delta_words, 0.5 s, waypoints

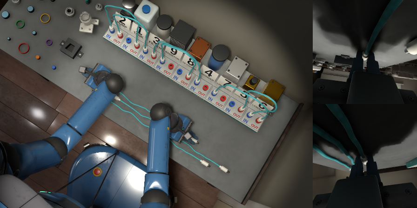R 138 1479 106, 57 73 -36, 54 0 84, 12. L -289 1479 379, -57 73 37, -54 1 -84, 12. Base. Camera 1497, 0 99 17, 100 0 0

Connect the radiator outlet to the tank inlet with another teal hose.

R left 7 up 46 away 10 tipaway 18 cw 19 tipleft 7 close 12 L right 7 up 46 tipaway 6 ccw 22 tipright 19 close 12 B500500500
